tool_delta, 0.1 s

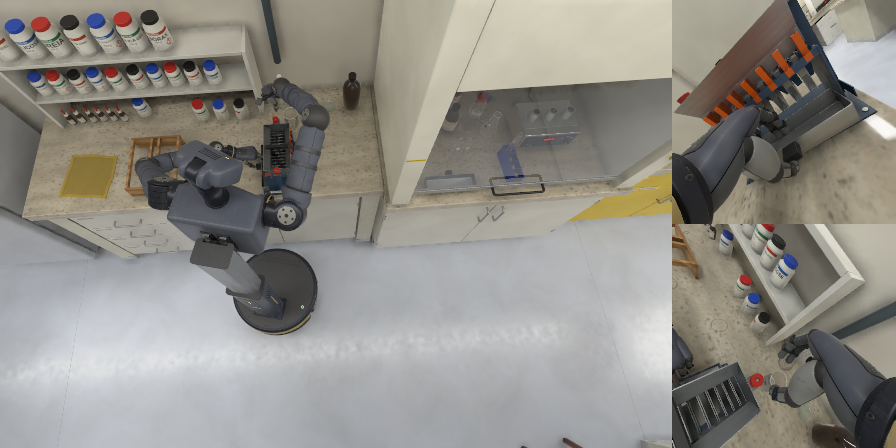R -294 1370 1089, 0 100 0, -61 0 79, 44, tips 15 17 124, 24 76 125, 6 76 125, -10 40 66, -21 39 60. L -394 1638 940, 36 93 3, -93 36 -8, 45, tips 16 -17 125, 24 -77 126, 7 -76 125, -10 -40 61, -22 -39 56. Base. Camera 1690, -1 93 36, 100 1 0

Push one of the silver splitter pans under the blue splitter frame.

R500500500t500500500i500500500m500500500r500500500l500500500 L500493501509500500500t500500500i500501500m500500500r500500502l501500503 B500500500
